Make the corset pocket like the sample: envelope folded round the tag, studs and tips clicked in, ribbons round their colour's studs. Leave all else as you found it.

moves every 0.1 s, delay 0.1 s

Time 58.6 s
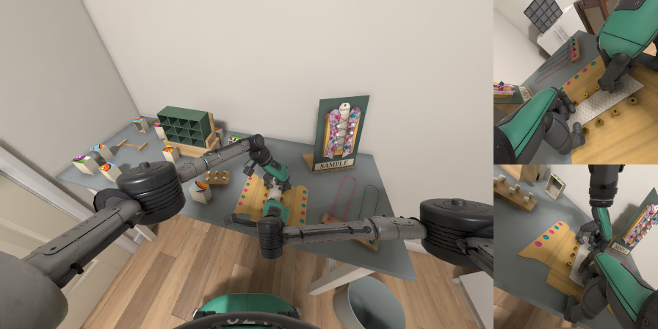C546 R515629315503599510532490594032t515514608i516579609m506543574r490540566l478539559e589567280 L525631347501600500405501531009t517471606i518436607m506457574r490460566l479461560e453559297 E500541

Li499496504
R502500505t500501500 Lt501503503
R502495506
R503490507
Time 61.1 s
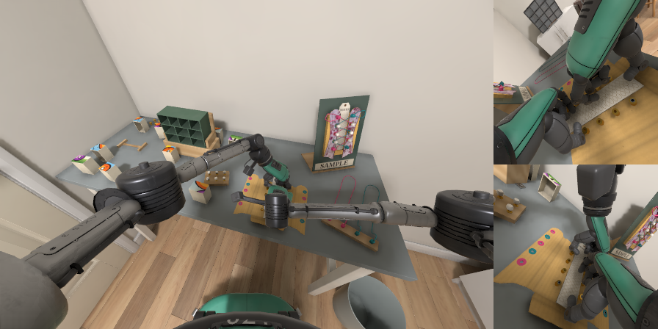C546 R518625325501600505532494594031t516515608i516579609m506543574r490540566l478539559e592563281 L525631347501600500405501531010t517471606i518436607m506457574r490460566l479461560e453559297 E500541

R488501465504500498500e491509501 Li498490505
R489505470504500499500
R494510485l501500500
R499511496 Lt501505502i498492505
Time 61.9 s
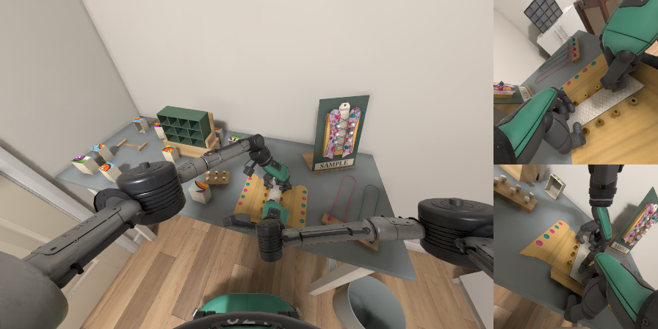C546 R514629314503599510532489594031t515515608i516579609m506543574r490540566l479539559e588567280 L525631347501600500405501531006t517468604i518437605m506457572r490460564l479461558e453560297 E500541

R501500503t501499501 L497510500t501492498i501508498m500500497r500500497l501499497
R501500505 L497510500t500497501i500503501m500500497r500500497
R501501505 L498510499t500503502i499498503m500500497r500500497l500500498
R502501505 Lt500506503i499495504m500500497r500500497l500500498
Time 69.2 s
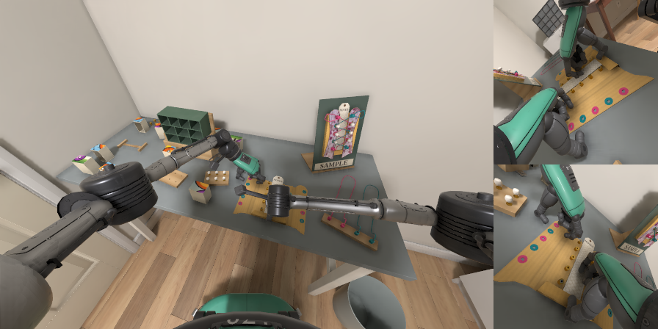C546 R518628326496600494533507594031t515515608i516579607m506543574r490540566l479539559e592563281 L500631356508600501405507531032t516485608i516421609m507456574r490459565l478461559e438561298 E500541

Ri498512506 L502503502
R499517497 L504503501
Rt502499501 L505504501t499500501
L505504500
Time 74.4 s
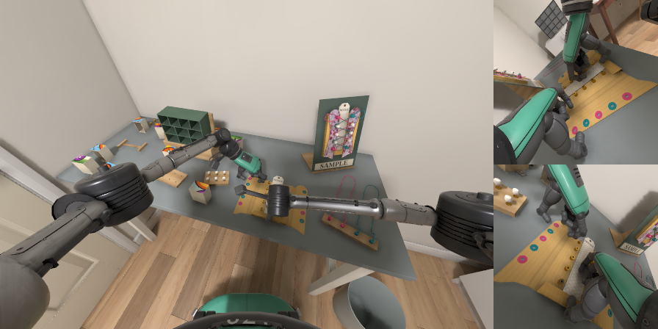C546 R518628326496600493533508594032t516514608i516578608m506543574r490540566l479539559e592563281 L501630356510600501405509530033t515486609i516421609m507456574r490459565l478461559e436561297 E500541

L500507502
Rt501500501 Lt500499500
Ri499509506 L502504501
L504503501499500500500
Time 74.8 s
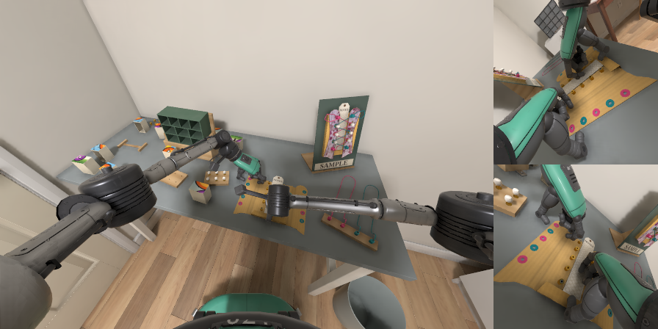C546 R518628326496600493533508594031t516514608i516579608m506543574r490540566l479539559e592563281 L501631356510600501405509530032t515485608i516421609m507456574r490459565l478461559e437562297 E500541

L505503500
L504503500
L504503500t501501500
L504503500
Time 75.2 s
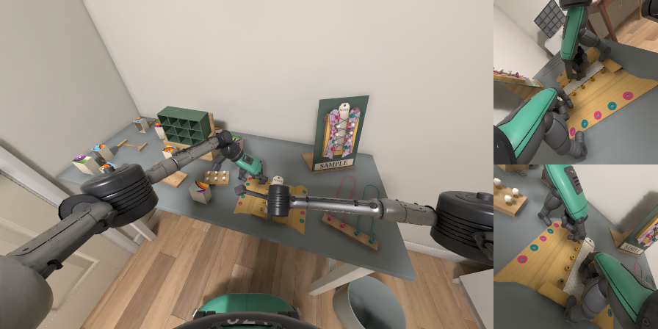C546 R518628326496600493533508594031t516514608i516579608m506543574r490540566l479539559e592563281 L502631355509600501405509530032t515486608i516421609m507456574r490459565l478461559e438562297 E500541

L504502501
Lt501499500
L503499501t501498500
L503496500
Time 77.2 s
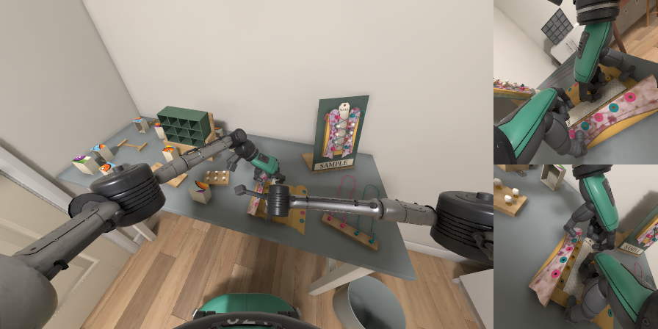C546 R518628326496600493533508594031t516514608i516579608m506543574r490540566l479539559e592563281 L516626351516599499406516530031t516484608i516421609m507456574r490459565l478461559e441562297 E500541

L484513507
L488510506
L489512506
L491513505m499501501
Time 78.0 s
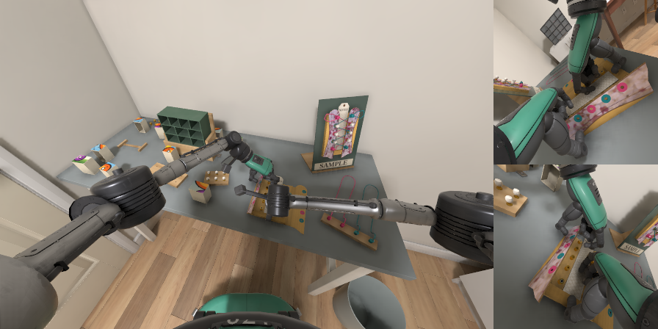C546 R518628326496600494533507594031t516515608i516579608m506543574r490540566l479539559e592563282 L514628352516599500406516531033t516485608i516421609m506454569r490459565l478461559e441563297 E500541

Rt500499501 L499509502m500503506
L498508502m500504505
L498506503m500504504
L499504503m500505504
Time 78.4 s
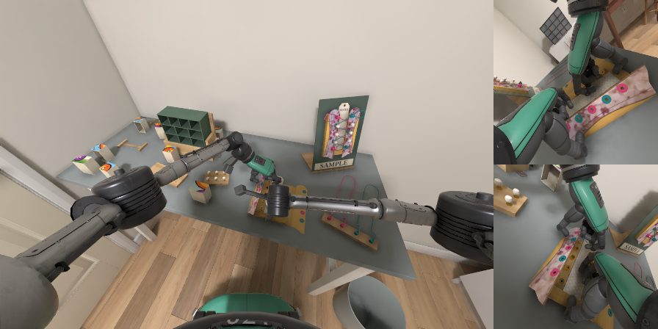C546 R518628326496600494533507594031t516515608i516579608m506543574r490540566l479539559e592563282 L515628352516599500406515531033t515487608i516421609m506456575r490459565l478461559e442563297 E500541

L499503503
Ri499507506 L500503503
L500503502m500502500
L501503502t500498500m500501499
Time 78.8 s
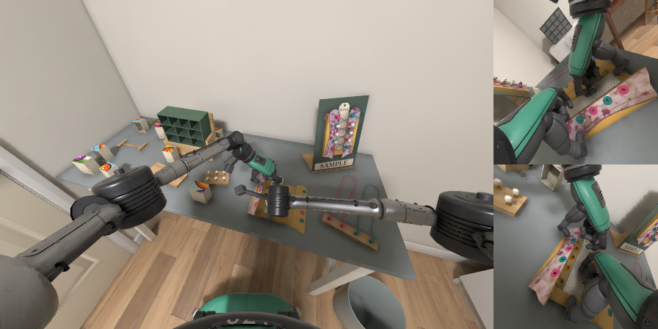C546 R518628326496600494533507594031t515514608i516579608m506543574r490540566l479539559e592563281 L515627351516599499406516530031t516486608i516421609m506459578r490459565l478461559e441563297 E500541

hold
Lm500500498
hold
hold
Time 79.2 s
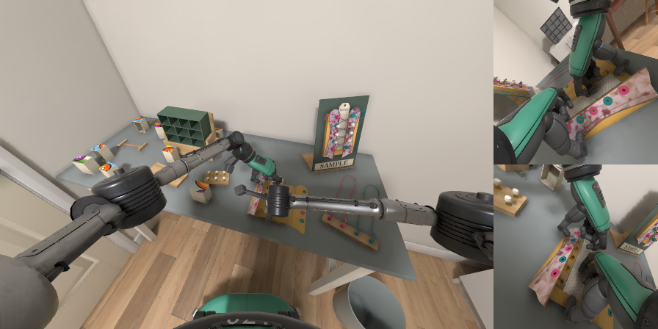C546 R518628326496600494533507594031t515514608i516579608m506543574r490540566l479539559e592563281 L515628351516599499406516530031t516486608i516421609m506459576r490459565l478461559e442563297 E500541

L501503502m500499498
Lt500499500m500498499
Lm500498499
hold
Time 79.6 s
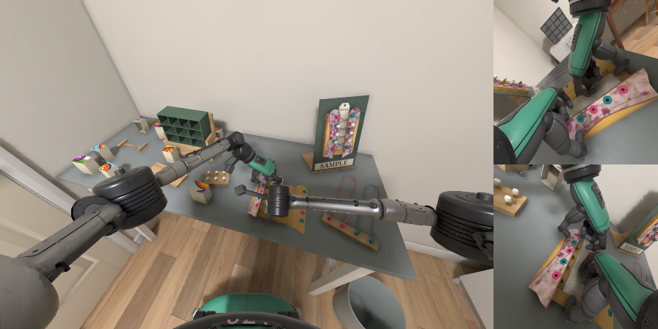C546 R518628326496600494533507594032t515514608i516578608m506543574r490540566l479539559e592563281 L515628351516599499406516530031t516485608i516421609m506457574r490459565l478461559e442563297 E500541

L500500502
L500496502
L497495503
L492497505
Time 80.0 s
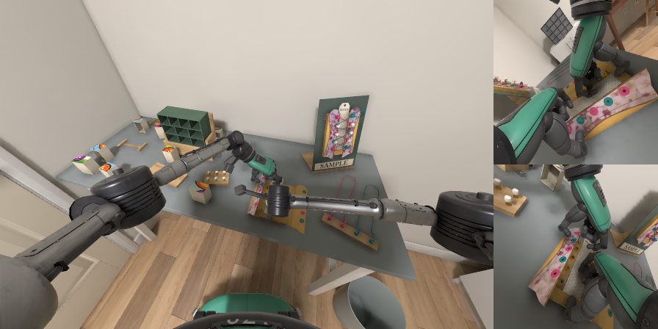C546 R518628326496600494533507594032t515514608i516578608m506543574r490540566l479539559e592563281 L515626351516599499406516530031t516485608i516421609m506457574r490459565l478461559e441562297 E500541

L489501506499500500500e495496502
L489506505
L492510504t500501500
Ri499508506 L497511503
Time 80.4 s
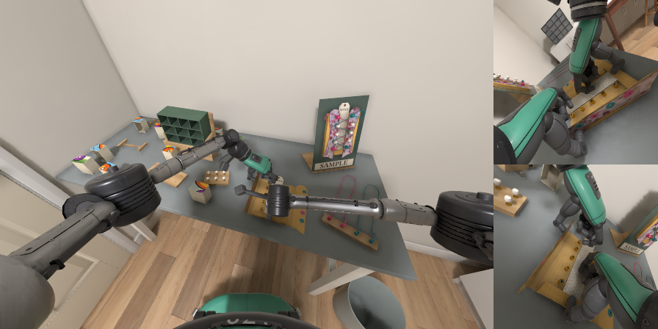C546 R518628326496600493533507594032t515514608i516578608m506543574r490540566l479539559e592563281 L511627352516599498406516530031t516485608i516421609m506457574r490459565l478461559e439562297 E500541

L499510502
L500508502
L501506502
L503503501
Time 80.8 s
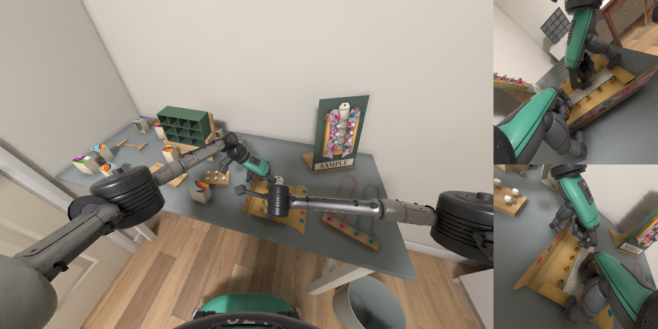C546 R518628326496600494533507594032t515514608i516578608m506543574r490540566l479539559e592563281 L511630352516599498406516530032t516485608i516421609m506457574r490459565l478461559e441563297 E500541

L504503501
L505502501
L505502501
L505502500
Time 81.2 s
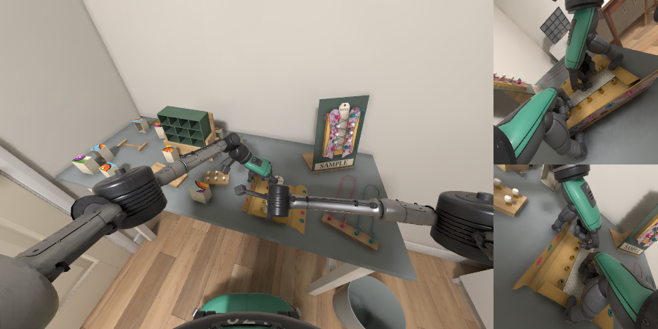C546 R518628326496600494533507594032t515514608i516578608m506543574r490540566l479539559e592563281 L512630352516599498406516530032t516486608i516421609m506457574r490459565l478461559e442563297 E500541

Rt500500501i499509506 L505502500
hold
L503502501
hold
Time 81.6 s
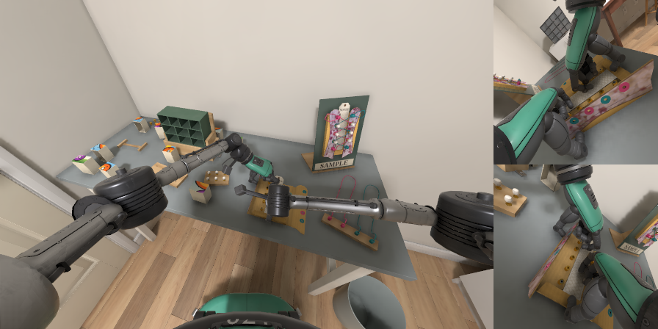C546 R518628326496600494533507594031t515514608i516579608m506543574r490540566l479539559e592563281 L513630352516599498406516530033t516486608i516421609m506457574r490459565l478461559e443563297 E500541

hold
L503501501
Lt500498501
L503500501t500498500
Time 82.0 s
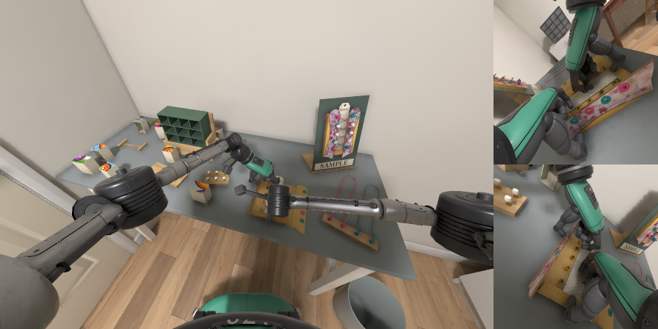C546 R518628326496600494533507594031t515514608i516579608m506543574r490540566l479539559e592563281 L514630352516599498406516530033t516487609i516421609m506457574r490459565l478461559e443563297 E500541

L503499501
L504498501
L504498501t500497499
L505498500t499496499
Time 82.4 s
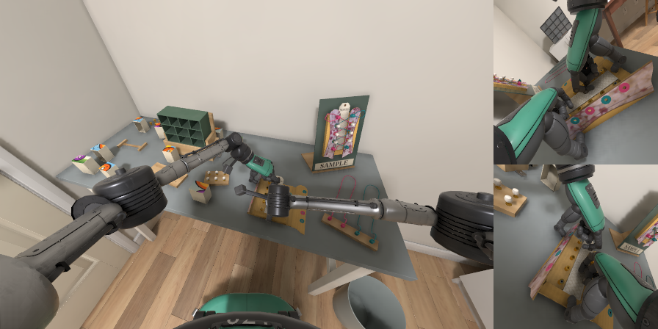C546 R518628325496600494533507594031t515514608i516579608m506543574r490540566l479539559e592563281 L514629351516599498406516530034t516488609i516421609m506457574r490459566l478461559e442563297 E500541

L505497500
R500517497 L506498500t499495498
L506498500t500494497
hold
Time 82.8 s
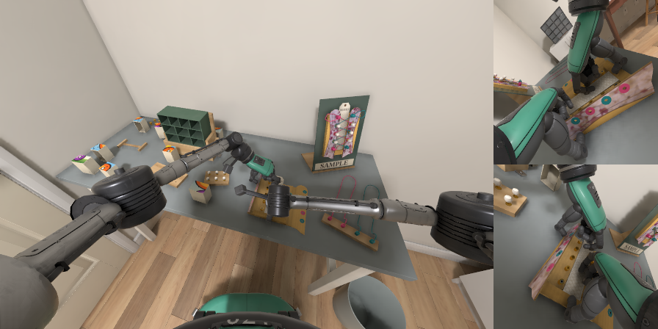C546 R518628325496600493533507594031t515514608i516579608m506543574r490540566l479539559e593563281 L514629351516599498406516530035t516488610i516421609m506457574r490459566l478461559e442562297 E500541

L506499500t500493497
Lt499493496r500501501
hold
Lt499492496
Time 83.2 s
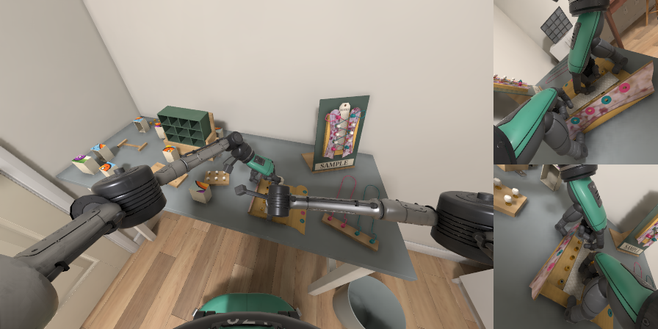C546 R518628325496600493533507594031t515514608i516579608m506543574r490540566l479539559e593563281 L514628351516599498406516530033t516487609i516421609m506457574r490460566l478461559e442562297 E500541

hold
hold
hold
Lt499497499
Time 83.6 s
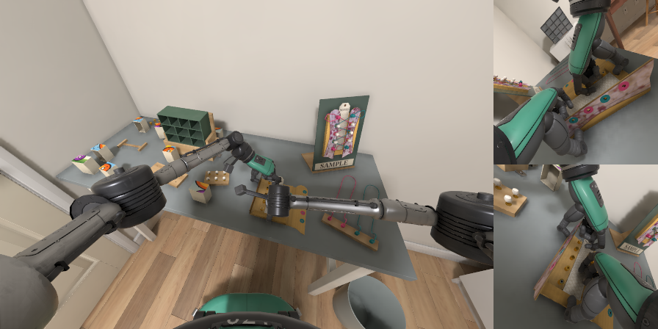C546 R518628326496600493533507594031t515514608i516579608m506543574r490540566l479539559e592563281 L515628351516599499406516530029t516482607i516421609m506457574r490460566l478461559e442562297 E500541

Lt499498499
Lt499499500
Ri500508506 Lt499500500
L503501501500500501500t499500500
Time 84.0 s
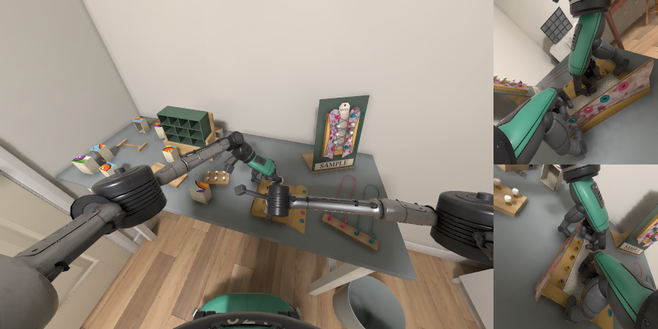C546 R518628326496600493533507594031t515514608i516579608m506543574r490540566l479539559e592563281 L515628351516599498406516530029t516483607i516421609m506457574r490460566l478461559e442562297 E500541

L504502501500500503500t499500501
L504502501501500504500t499500501
L504502501501500504500t499500501
L504502501501500504500
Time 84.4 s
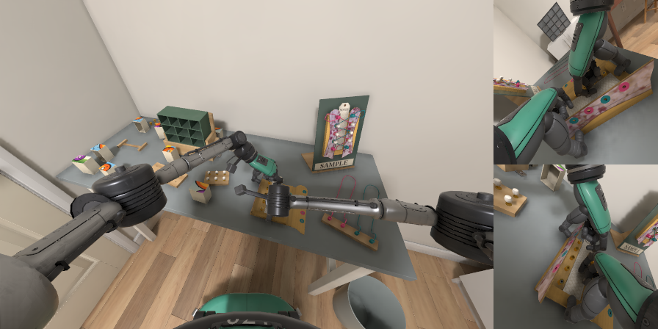C546 R518628326496600493533507594031t515514608i516579608m506543574r490540566l479539559e592563281 L516628351511599500405510530031t515485608i516421609m506457574r490460566l478461559e442561297 E500541

L504502501501500504500t499500500r499499500
L504502501501500504500
L504502501501500505500
L504502501
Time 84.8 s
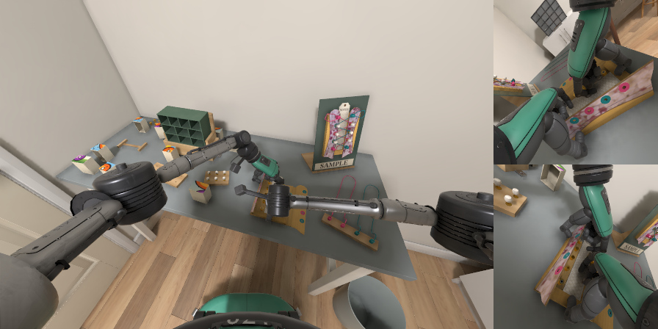C546 R518628326496600493533507594031t515514608i516579608m506543574r490540566l479539559e592563281 L516628351504600502405503530032t516486608i516421609m506457574r489459566l478461559e443560298 E500541

Lr501500500
hold
hold
L498498503499501498500
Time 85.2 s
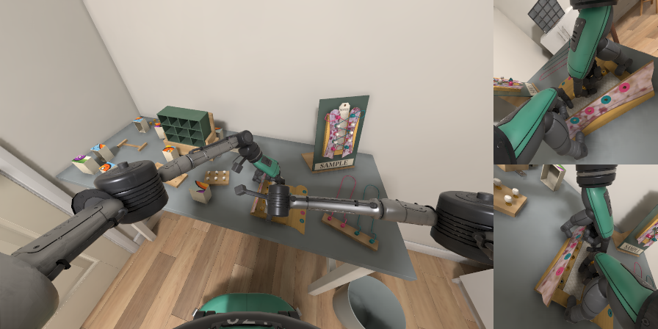C546 R518628326496600493533507594031t515514608i516579608m506543574r490540566l479539559e592563281 L517628351503600502404502530033t516486608i516421609m506457574r490459566l478461559e444560298 E500541

L494495504498501496500r500501499
L494490504498500494500t499498499
L496488503498500494500
L500488501498500495500t501500500
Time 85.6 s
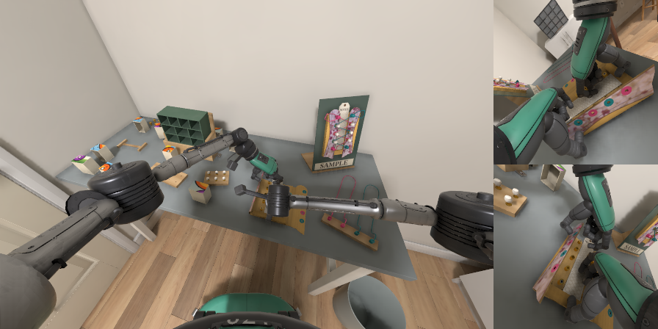C546 R518628326496600493533507594031t515514608i516578608m506543574r490540566l479539559e592563281 L515624351511599500405510530031t515485608i516421609m506457574r490460566l478461559e440560298 E500541

L505490500498501496500r500500501
Ri500509506 L509497499498500497500
L511504499499500498500
L507506500t500501501
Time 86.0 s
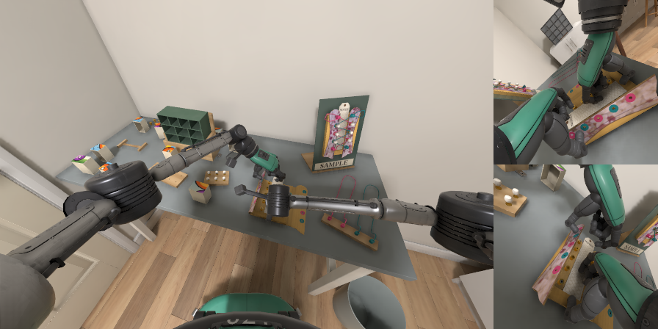C546 R518628326496600493533507594031t516514608i516578608m506543574r490540566l479539559e592563281 L518622350515599498406515530031t516485608i516421609m506457574r490460566l478461559e441561298 E500541

L503503502
Le500497501
hold
hold
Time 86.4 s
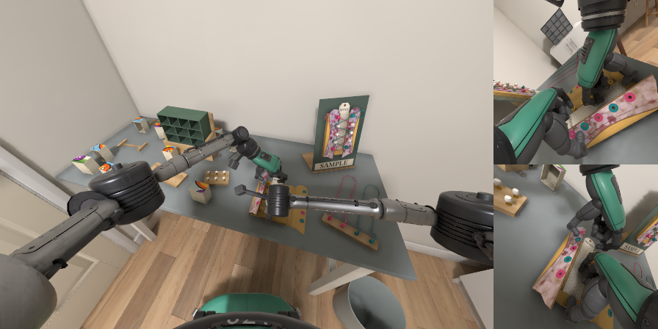C546 R518628326496600493533507594031t516514608i516578608m506543574r490540566l479539559e592563281 L519622350515599499406515530032t516486609i516421609m506457574r490460566l478461559e441560298 E500541

hold
L503504503499493500500i501504498
L506506505500487501500i501510499
Rt499500501 L504506506500484502500i501511499
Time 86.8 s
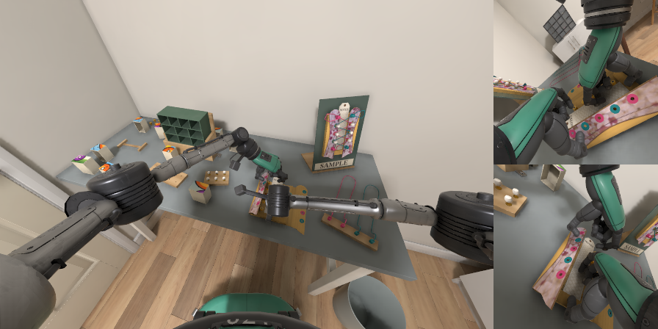C546 R518628326496600493533507594031t515514608i516578608m506543574r490540566l479539559e592563281 L520623350515599500403514521030t516486609i516426608m506457574r490460566l478461559e439561297 E500541

L501505507500483502500i501512500
L500505506500484502500t500496498i500502499r500500499
L500505505500484502500t501485495i501508495m500500498r500500498l501500499e485497500
L500505504500484502500t502475491i503516490m500500497r500500497l501500497e486495501
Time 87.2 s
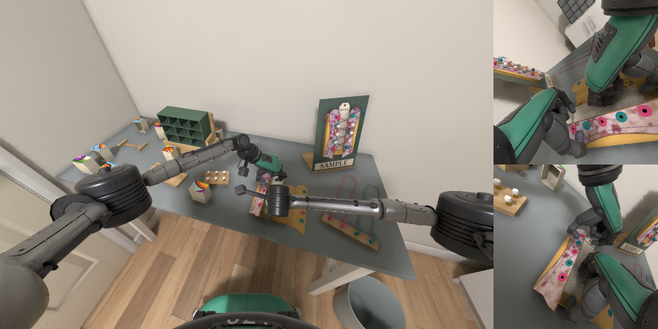C546 R518628326496600493533507594031t515514608i516578608m506543574r490540566l479539559e592563281 L520625352511599503401511497020t516480607i518435606m506457574r490460565l478461559e433561297 E500541

L500505504500484501500t504472489i505522487m500500497r500500497e489495500
L500506503500484501500t503479492i503517492m500500497r500500497l501500497
L500506503499484502500t503487496i502511498m500500497r500500497
L500507503499484502500t502490497i502509498m500500497r500500497l500500498
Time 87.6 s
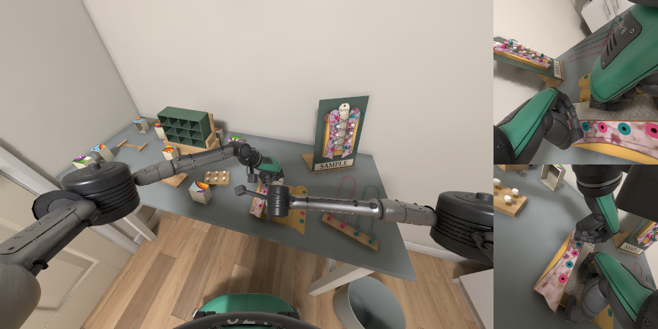C546 R518629326496600493533507594031t515515608i516579608m506543574r490540566l479539559e592563281 L520627353507600505404509474000t518461602i520449602m506457569r490460562l479461555e429559297 E500541

L500507503499483502500t500509504i498490505m500500505r500499505l500500504
L499506502499483502500t499507503i498490504
L499505503499485502500m500500502r500500502l500500502
L499505503499490501500m500500501r499500501l500500501
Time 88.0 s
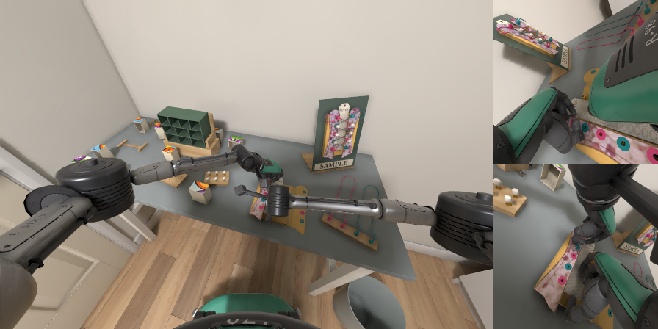C546 R518628326496600493533507594031t515514608i516579608m506543574r490540566l479539559e592563281 L520629353503600506412506452003t517466606i518440607m506457573r491460566l479461559e428558298 E500541

L500505502499496501500t500501501m500500501
Lt500501501r500500501
L500503502
hold
Lt501501502
L500503502499502500500t501505502i500497500
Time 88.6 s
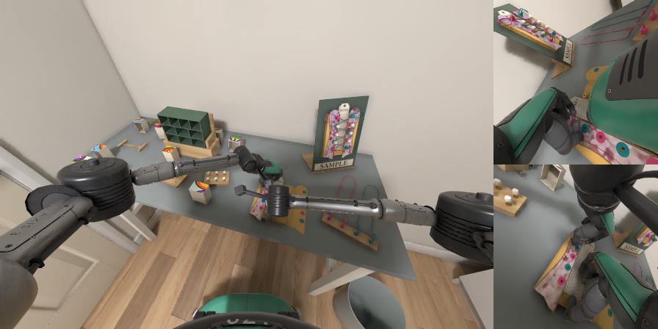C546 R518629326496600493533507594031t515515608i516579608m506543574r490540566l479539559e592563281 L520629353502600505414505449004t517467606i518439608m506457574r490460566l479461559e429558298 E500541

L500501502499508500500t500512503i499491500
L500499501500514499500t499519502i498486500
L501498501500517498500t498523501i498485501
L501498501500518497500t498518500
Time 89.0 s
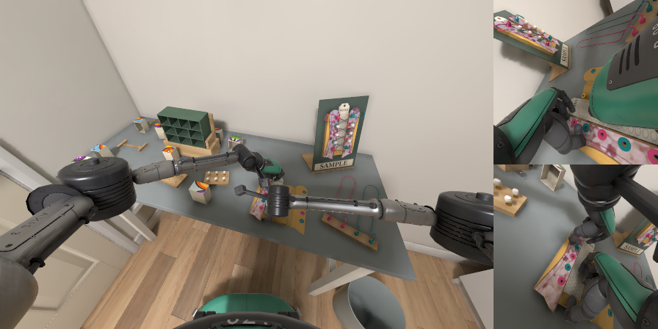C546 R518628326496600493533508594031t515514608i516579608m506543574r490540566l479539559e592563281 L520628353503600505408505462024t517481608i517428608m506457574r490460566l479461559e429558298 E500541

L501497501500518497500t498510499
L499497501500517498500e504503500
L498498501500517498500t500500498
L497499501500518497500t500498498
